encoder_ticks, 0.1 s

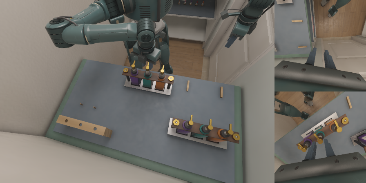R joints 117 46 -102 117 -70 88 -55, 381 -163 230, 0 1 -100, 83 56 0, 27. L joints 126 50 -116 105 112 -87 86, 438 239 244, 0 0 -100, -60 80 0, 27. Torso joints 427. Base. Camera 729 -301 783, -40 7 -91, 37 92 -9
3378,2570,883,3383,1252,3046,1425,27,3482,2613,726,3239,3327,1057,3030,27,427,0,0,2048

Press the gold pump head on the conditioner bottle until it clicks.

3378,2569,882,3383,1250,3047,1427,7,3482,2613,726,3239,3327,1057,3030,27,427,0,0,2048
